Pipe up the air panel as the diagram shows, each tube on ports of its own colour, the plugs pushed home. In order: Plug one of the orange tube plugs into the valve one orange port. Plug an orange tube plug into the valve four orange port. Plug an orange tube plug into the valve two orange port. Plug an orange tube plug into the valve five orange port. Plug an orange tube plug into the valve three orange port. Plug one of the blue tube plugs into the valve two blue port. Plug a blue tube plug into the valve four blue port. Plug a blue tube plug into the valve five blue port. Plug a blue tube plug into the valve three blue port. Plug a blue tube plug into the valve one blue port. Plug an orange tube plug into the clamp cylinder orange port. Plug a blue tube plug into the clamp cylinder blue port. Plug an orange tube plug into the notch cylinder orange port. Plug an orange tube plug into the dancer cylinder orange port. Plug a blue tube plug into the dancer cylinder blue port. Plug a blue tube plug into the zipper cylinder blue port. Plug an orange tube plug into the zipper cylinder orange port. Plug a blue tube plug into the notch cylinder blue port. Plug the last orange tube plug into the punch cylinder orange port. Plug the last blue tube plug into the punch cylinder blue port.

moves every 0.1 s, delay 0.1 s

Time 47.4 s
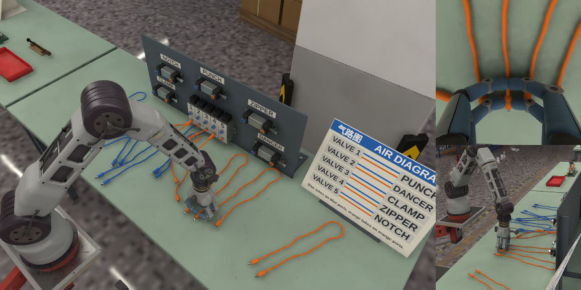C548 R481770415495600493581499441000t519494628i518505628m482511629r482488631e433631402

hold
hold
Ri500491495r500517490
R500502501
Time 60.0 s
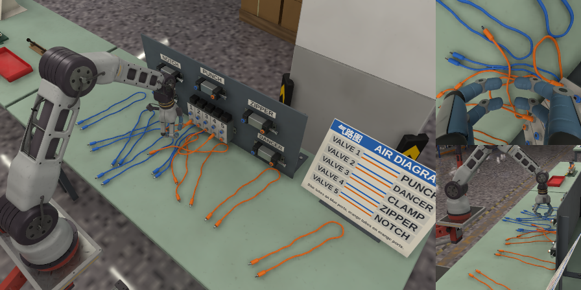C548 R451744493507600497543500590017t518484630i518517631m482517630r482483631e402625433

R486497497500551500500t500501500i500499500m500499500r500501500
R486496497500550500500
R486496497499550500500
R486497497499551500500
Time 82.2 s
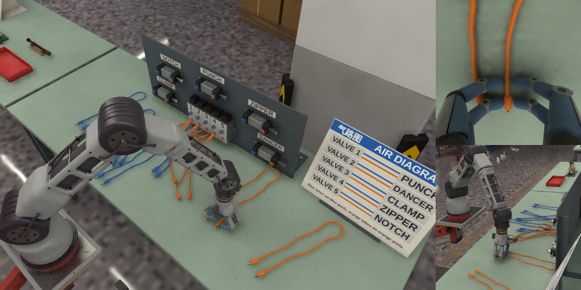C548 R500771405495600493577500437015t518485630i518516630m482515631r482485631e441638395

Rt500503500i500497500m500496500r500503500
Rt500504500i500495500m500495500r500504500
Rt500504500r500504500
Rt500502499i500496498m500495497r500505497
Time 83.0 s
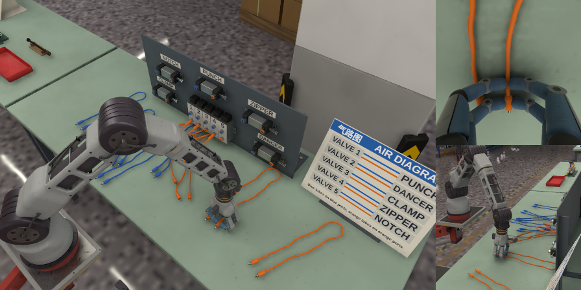C548 R500771405495600493577500437002t518491629i518508628m482511630r482489630e442638395

R500499500t500507496i500490494r500515492
R500497500i500489494
R500490500m500485491
R500480500t500507496
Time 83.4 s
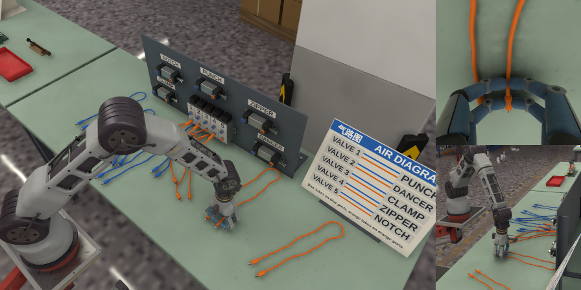C548 R500770405495600493577500437001t519491629i518508628m482511630r482489630e441638395

R500477500r500516491
R500482500t500508496
R500489500m500484491
hold
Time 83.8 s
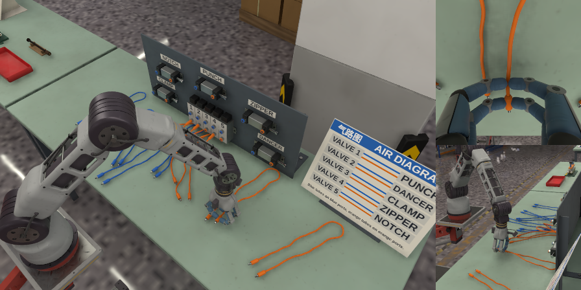C548 R500761405495600493577500437001t519491630i518508629m482511630r482489630e437633394

R500499500i500488493
hold
hold
R500499501500499500500t500512492i500482488m500478486r500522486
R499497503500495500500t500514490i500480486m500476483r500525483
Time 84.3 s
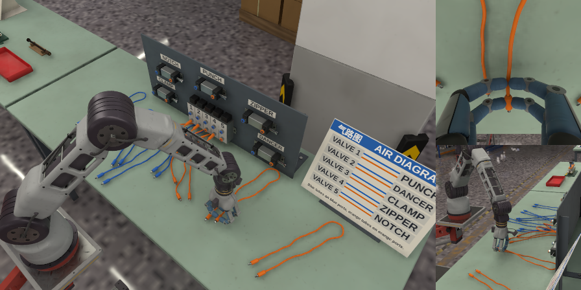C548 R500761405495600493577500437001t519491630i518508629m482511631r482489630e437633394

R496491510500485500500i500479486m500475483
R494484517500475500500
R491479524500464500500
R489478530500455501500t500514490i500479485m500475482r500526482
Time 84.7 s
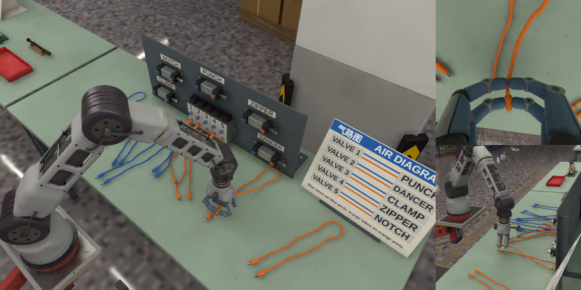C548 R498756411497600492592500461000t519492630i518508629m482511631r482489631e434630396

R487483534500450501500
R486489536500449500500
R486493537500448500500
R486495538500448500500
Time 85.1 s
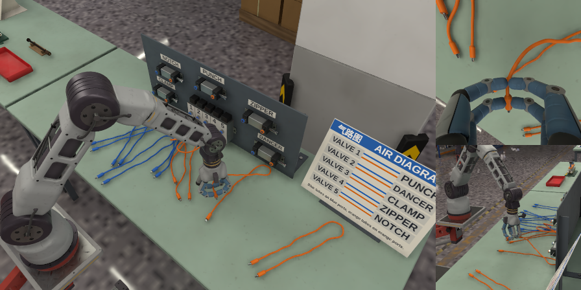C548 R492749428504600491590500544000t519492630i518508629m482511631r482489631e424624404

R486498538500448500500
R486498538500448500500
R486498538500449500500
R486498538501449500500
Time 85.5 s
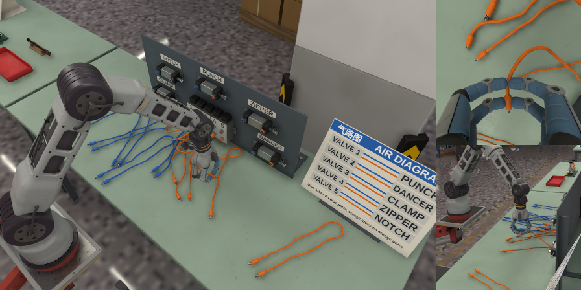C548 R486748445509599496532501595000t519492630i518508629m482511631r482489631e419623411

R487498537501449500500
R489500537501450500500
R494506538501455500500
R500512537501460500500
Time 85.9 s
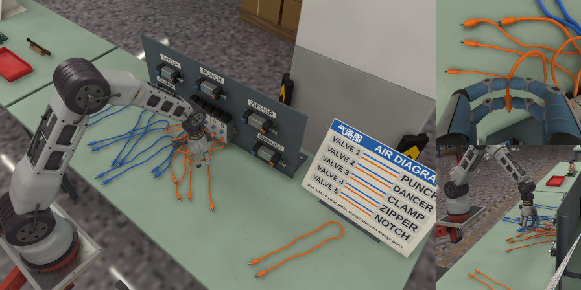C548 R482748462510599504461500592000t519492630i518508629m482511631r482489631e417625417

R507517536500467500500
R512520533500476500500
R515519529501485500500
R515514523501491500500
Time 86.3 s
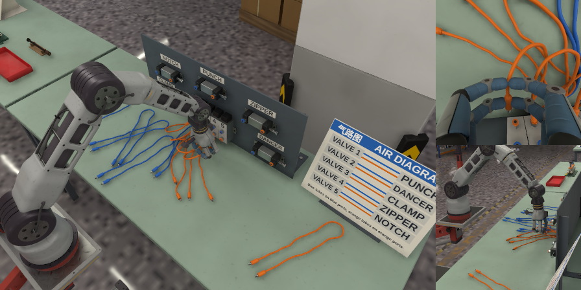C548 R486756476507600507429500570000t519492630i518508629m482511631r482489631e424635426

R512509516501495499500
R509505510
R505501505
hold
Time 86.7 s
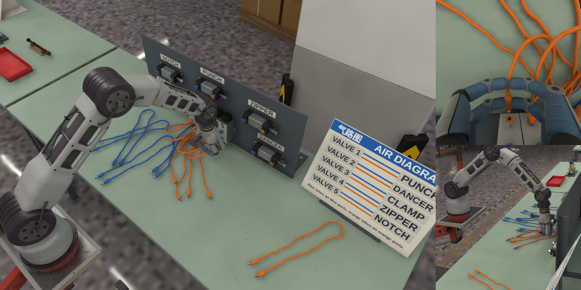C548 R490759481508599508426501567000t519492630i518508629m482511631r482489631e426640429

hold
R500500500
hold
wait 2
R501500502499500501500
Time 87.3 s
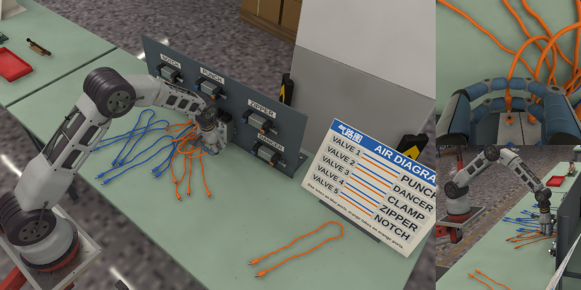C548 R490759481508599508426500567000t519492630i518508629m482511631r482489631e426640429

R503500503
R505500506499500501500
R506499507499500501500
R506500508499500501500
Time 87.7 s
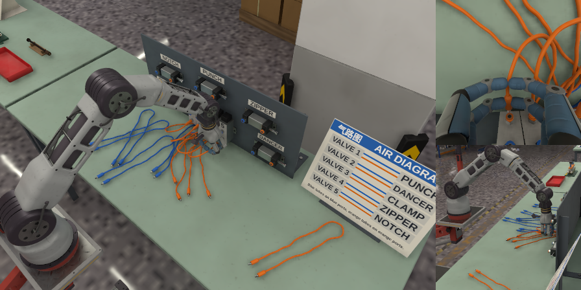C548 R492759483507600507426500567000t519492630i518508629m482511631r482489631e427642430

R506500507
R506501507m500475482
R506501507
R506500508
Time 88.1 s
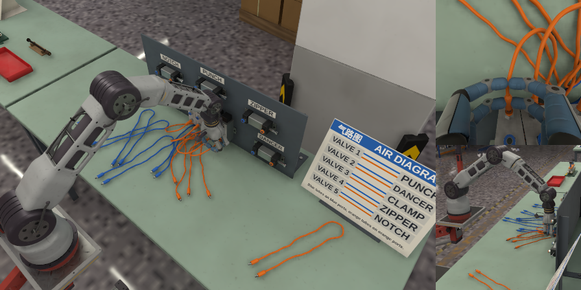C548 R494759485505600506426500567000t519492630i518508629m482511631r482489631e429645432

R506500508500500500500
R507500508
R505500506
hold
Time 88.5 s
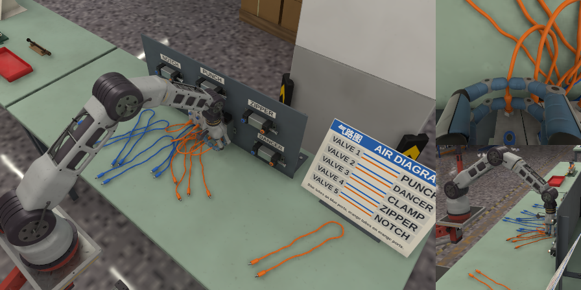C548 R495759487505600506426500567000t519492630i518508629m482510631r482489631e430647433

hold
R501500502
R499500499
R498500498
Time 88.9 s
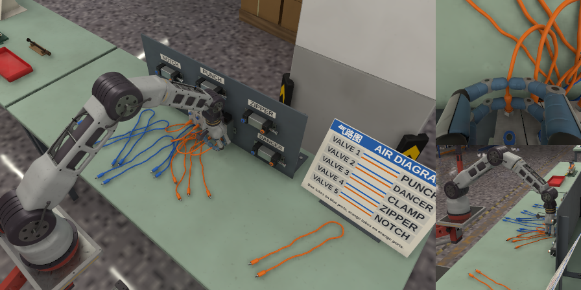C548 R495759487505600506426500567000t519492630i518508629m482510631r482489631e430646432

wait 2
Ri500479485
Rt500509493i500485490m500481487r500520487
Rt500500497i500497497m500494495r500507495
Rt500493500i500506501m500504499r500497499
Rt500493501i500508502m500505500r500496500
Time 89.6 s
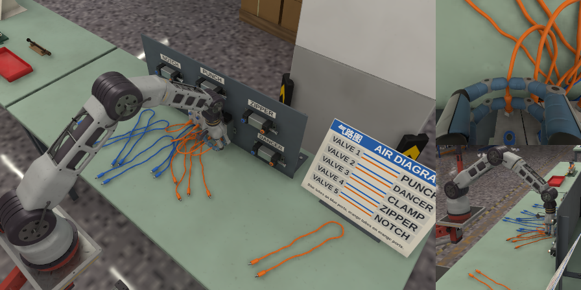C548 R495758487505600506426500567000t519491630i518508629m482511631r482489631e429646432

Rt500493501i500509502m500505500r500495500
R499501500t500497501i500505501m500505501
Rt499500500i500501500m500505501r500499500
Rt500501500
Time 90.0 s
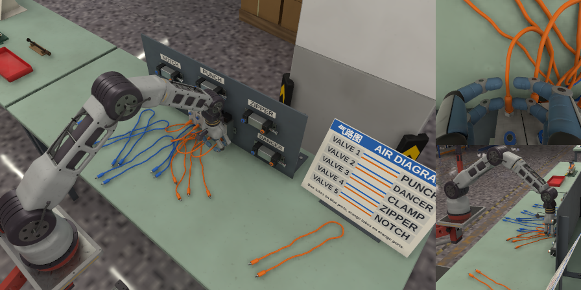C548 R495758486505600506426500567017t519484630i518516631m482513629r482484630e429646432

Rm500505502
Rm500505502r500501500
R499499500m500506502
R499498500m500506503
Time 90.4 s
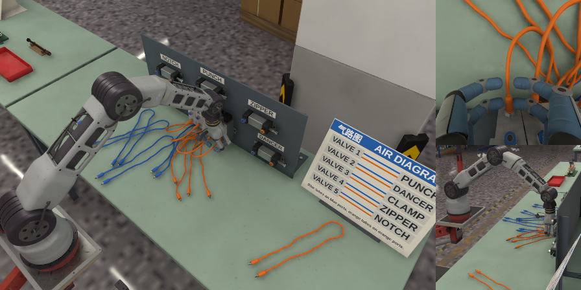C548 R495758486505600506426500567015t519484630i518516631m482514629r482484630e429646432

R497495498499501500500
R495491495499504500500
R489484488500512499500m500500501
R484481479500520500500m500497499
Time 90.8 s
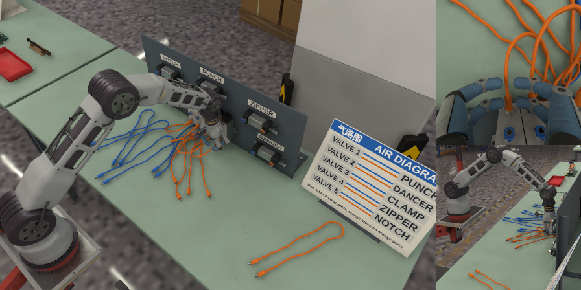C548 R493755485505600505430500571015t519484630i518515631m482519632r482485630e428643431

R482479471500528500500
R485481464499534500500m500497498
R495484455499539500500m500498499
R509489448500542501500
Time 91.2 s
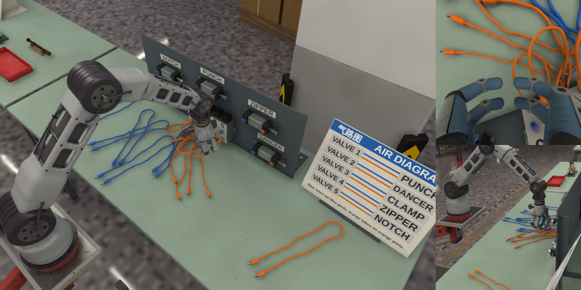C548 R486747471508600502468500595015t519484630i518515631m482516631r482485630e421631424

R520493444500545501500
R526496442499546500500
R528497441499546500500
R528496440499546500500
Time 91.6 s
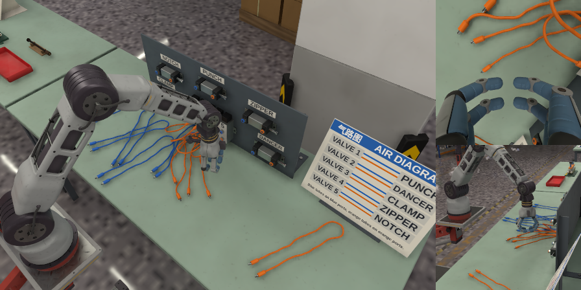C548 R495744446507600497535500594015t519484630i518515631m482515631r482485630e422626412

R529496440499547500500
R529497440499547500500
R529497441499546500500
R529497441499546500500
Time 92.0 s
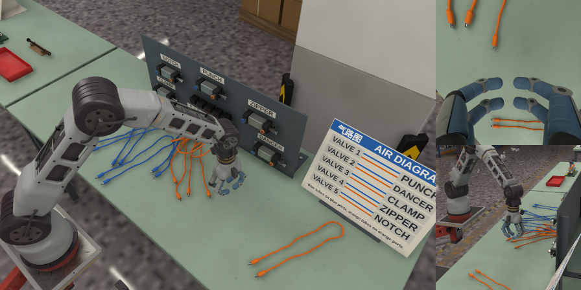C548 R508742415503600493591500541015t519484630i518515631m482515631r482485630e431628397

R529497440499546499500
R529497440499546499500
R529497440500546500500
R529497440500546500500
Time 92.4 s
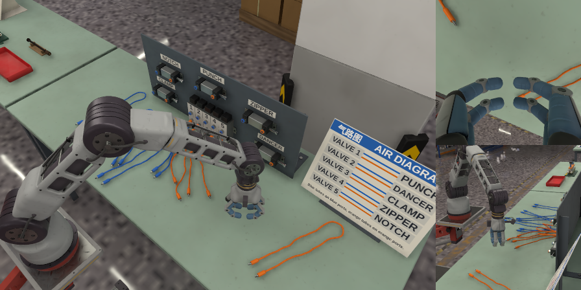C548 R521741389498600493596500472015t519484630i518515631m482515631r482485630e439634385

R528497440499546500500
R527497443499544500500
R523497452499537500500
R518498463499529500500
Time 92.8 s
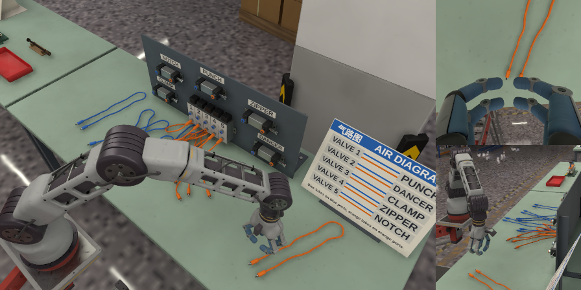C548 R531739366493600495564500423015t519484630i518515631m482515631r482485630e446641375

R511499477499518500500
R505500489500508500500
hold
hold
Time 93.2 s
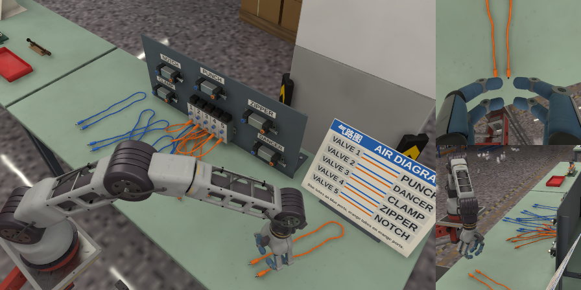C548 R535739358492600497544500410015t519484630i518515631m482515631r482485630e450647369

R500500500
hold
R500501500
R500504501
R500509501
